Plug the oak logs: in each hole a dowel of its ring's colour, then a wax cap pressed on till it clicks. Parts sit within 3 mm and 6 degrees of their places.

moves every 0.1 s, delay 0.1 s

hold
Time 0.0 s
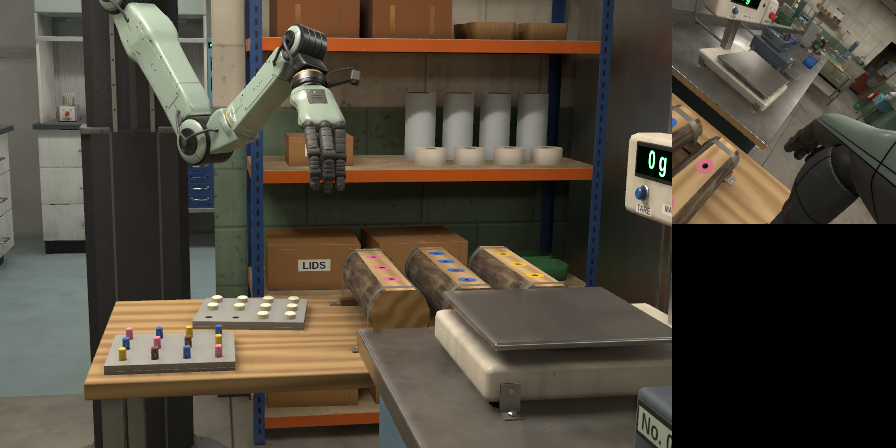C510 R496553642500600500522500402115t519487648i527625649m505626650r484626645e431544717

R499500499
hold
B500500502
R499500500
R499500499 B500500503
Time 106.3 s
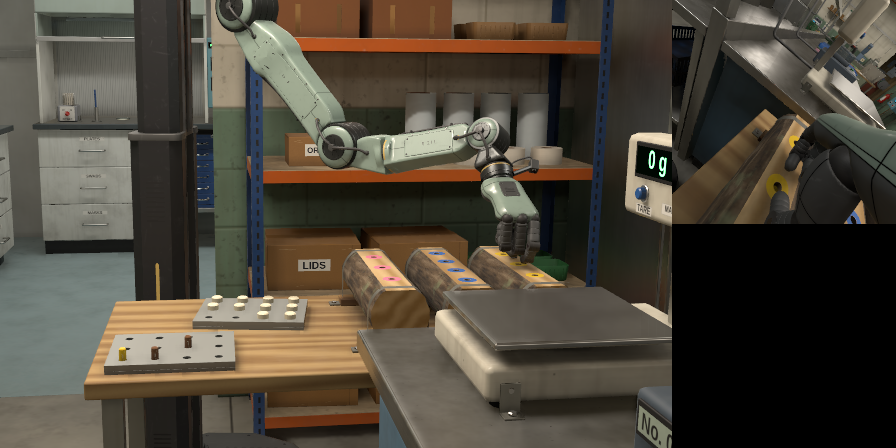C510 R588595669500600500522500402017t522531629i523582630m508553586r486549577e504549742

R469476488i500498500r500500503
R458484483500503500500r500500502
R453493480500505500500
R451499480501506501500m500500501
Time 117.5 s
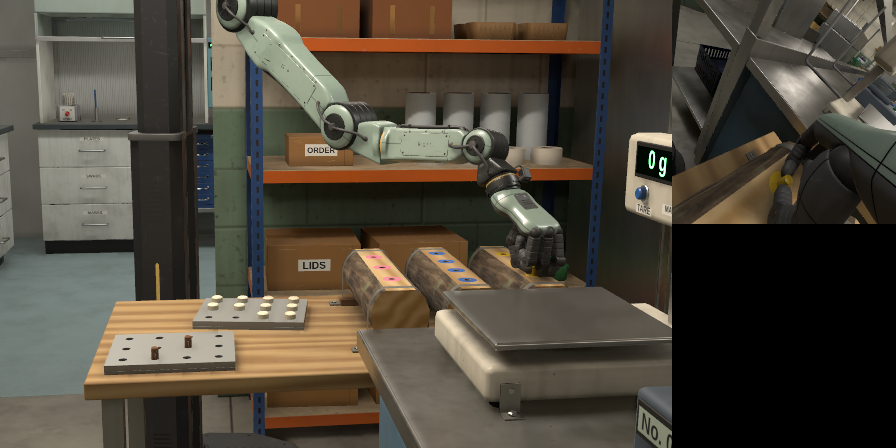C510 R592600646500600500555500416003t522539628i525569630m508553578r486550569e506537726

R500497500t500492500i498512500m500499505r500499505
R499488500t500490500i498512500m500500507r500499506
R497480501t500492501i499510500m500500507r500499506
R487478503t500496500m500500506r500499505
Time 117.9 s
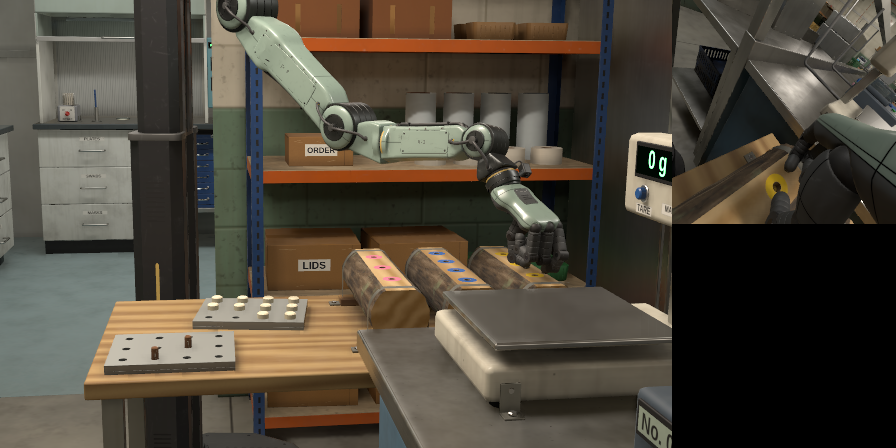C510 R591595646501600500555500417021t522528629i523583630m508553585r486549576e506538726

R475481506t501500500i500502500
R467484507t500501500r500500502
R460491509t500501500r500500501
R454497510m500500501
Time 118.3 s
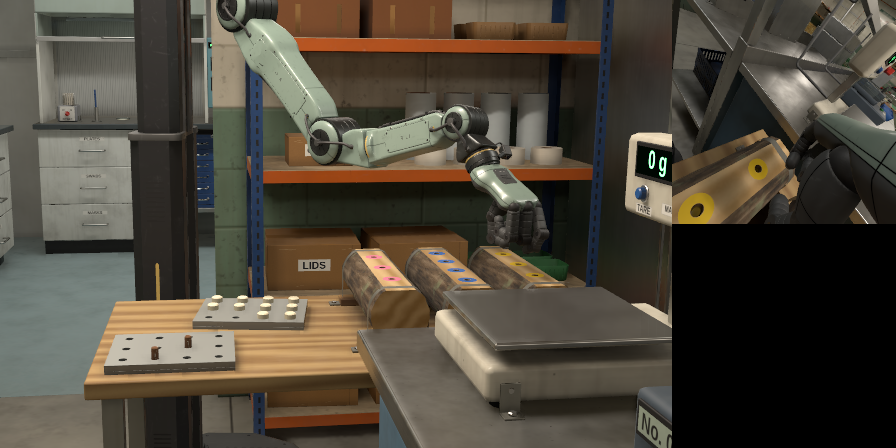C510 R578588650501600500555499416022t522528629i523585630m508552589r486549579e496549731

R450500511501499501500
R448501512
R447501512
R447501512
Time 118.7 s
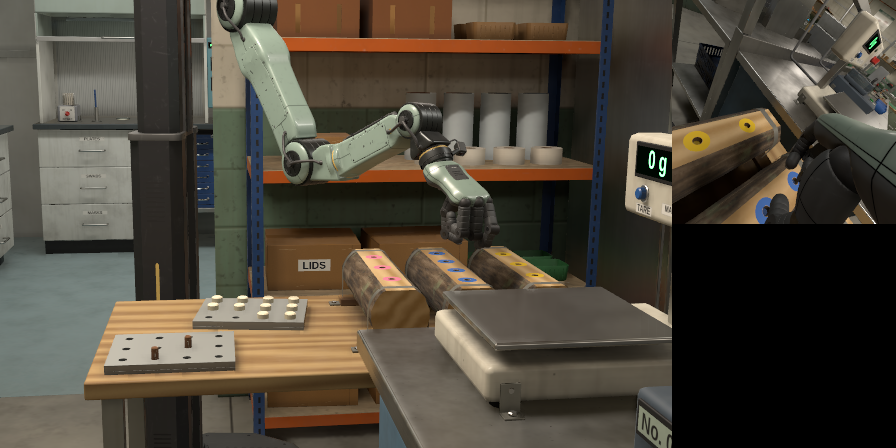C510 R555588655501600500556499417021t522528629i523585630m508552590r486548579e481560739

R447502511
R447502512
R447502512
R447503511
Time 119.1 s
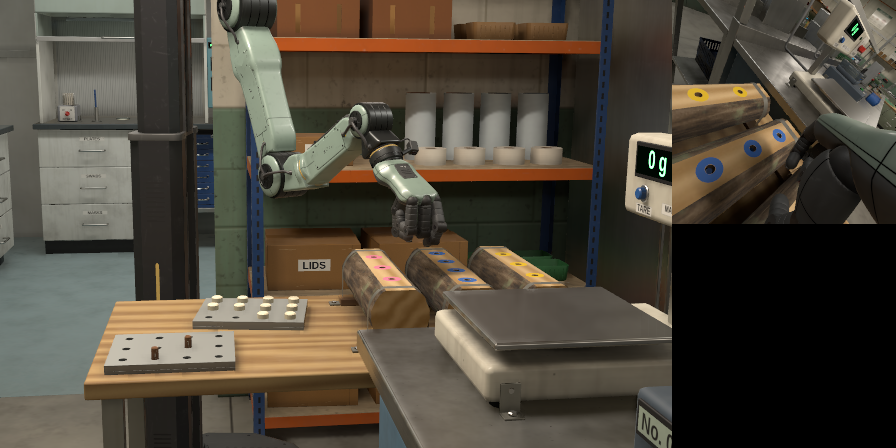C510 R532588660501600500556499417021t522528629i523585630m508552590r486548579e467568747

R447504511
R447504512
R447504512
R447505511
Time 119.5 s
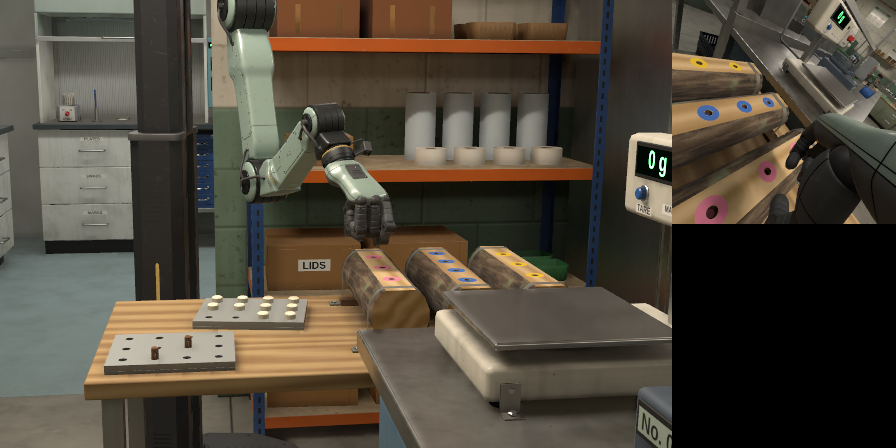C510 R509589666501600500556499417021t522528629i523585630m508552590r486548579e456572758

R447506511
R448506512
R448507512
R448508511
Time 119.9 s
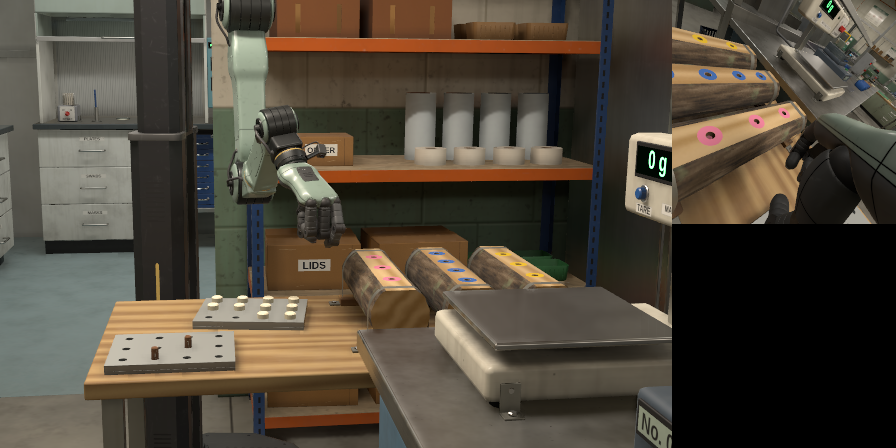C510 R486592671501600500556499417021t522528629i523585630m508552590r486548579e449574768

R448510511500499501500
R449511511
R449514512
R450516512
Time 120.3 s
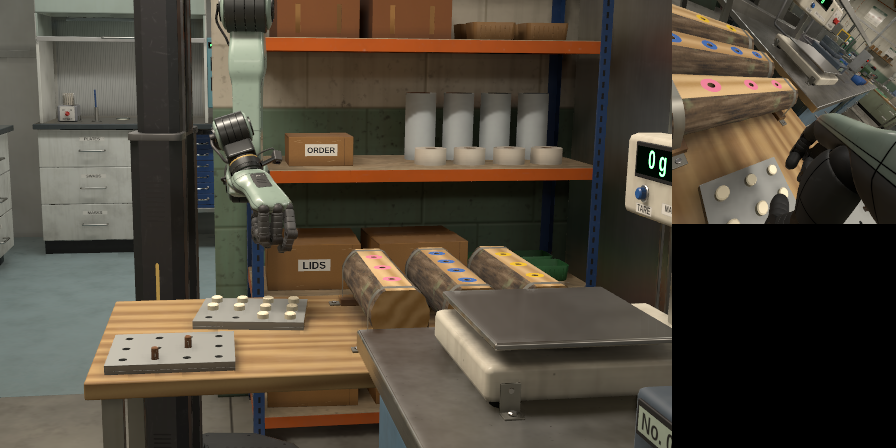C510 R463597676501600499557499418021t522528629i523585630m508552590r486548579e447574777

R451520511
R453524510
R459530508
R468534507
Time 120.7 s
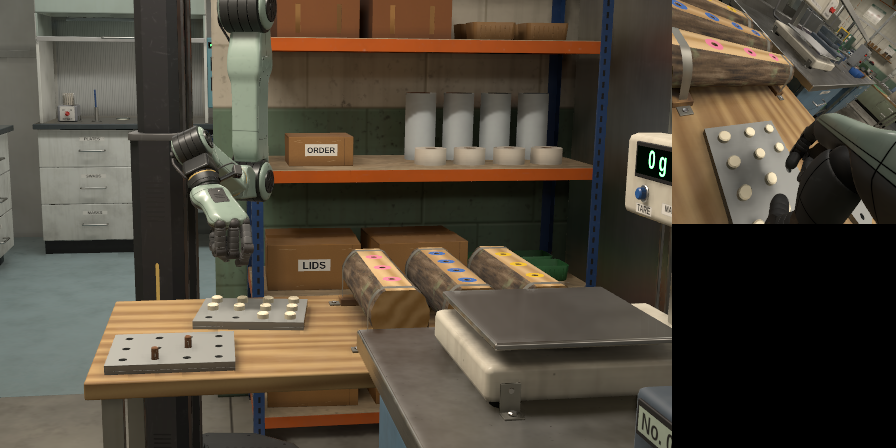C510 R443607681501600499557499418021t522528629i523585630m508552590r486548579e448574781

R481531505
R491523502
R497512500
hold
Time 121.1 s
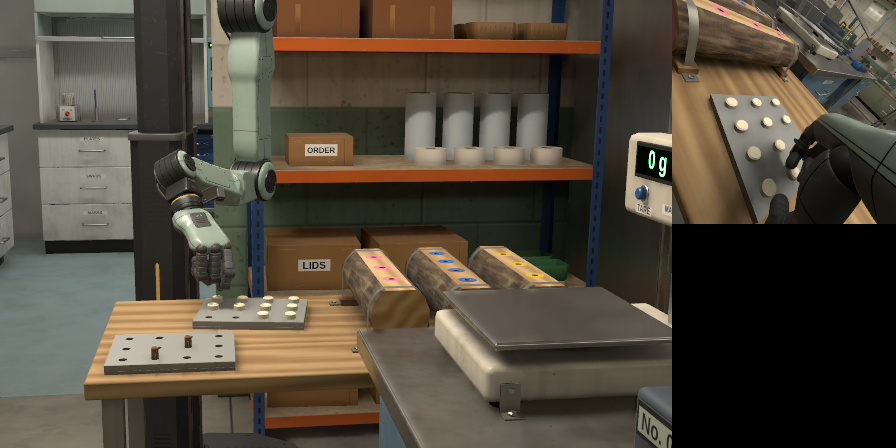C510 R438617682500600500557500418021t522528629i523585630m508552590r486548579e449574783

hold
R500500500
R501502500t500502500
R501504501t500502499i500497499m500500499r500500499
R501505501t500501500i500498500m499500500r500500501
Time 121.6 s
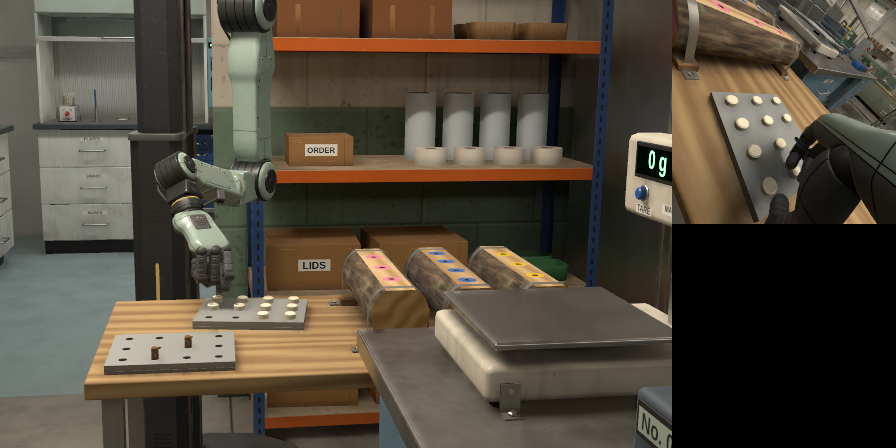C510 R438618682500600500557500418021t522529629i523585630m508552590r486548579e449574783

R501505501i500499500r500500501
R502505501t500503500i500498500m500500498r500500498
R502505501t499500500i500500501m501500500r501500500
R502505501t500501499i500498499m500500499r500500499
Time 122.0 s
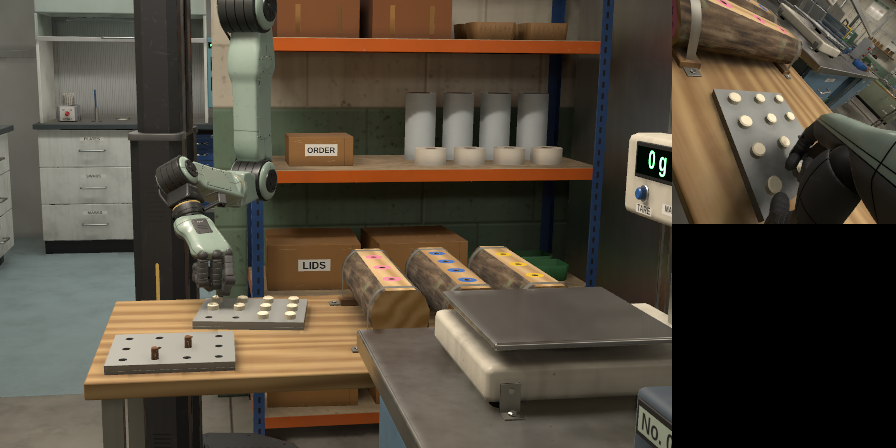C510 R438620683500600500557500418017t522531629i523582630m508552588r486548579e449574784

R501505501t500500501i500499500m500500501r500500501
R501506501t500501500
R501506500m500500501
R500505500i500501500
